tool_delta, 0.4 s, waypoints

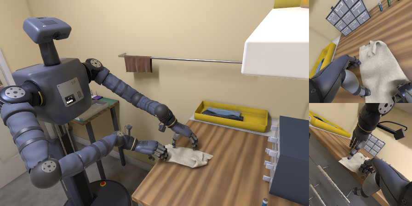R -28 633 694, 44 90 5, 89 -43 -14, 54, tips 15 12 124, 22 81 125, 4 82 125, -12 82 121, -27 84 109. L 100 619 739, 1 100 3, -98 0 21, 83, tips 15 2 124, 21 -97 125, 4 -96 125, -12 -97 122, -27 -95 107. Base. Camera 768, -4 44 90, 100 8 0

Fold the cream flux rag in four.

R499499502501500500499t500500500i500500500m500498500r500500500l500499500 L499504502500500502513t501508499i500495500m501493500r500497500l500495497 B500500500
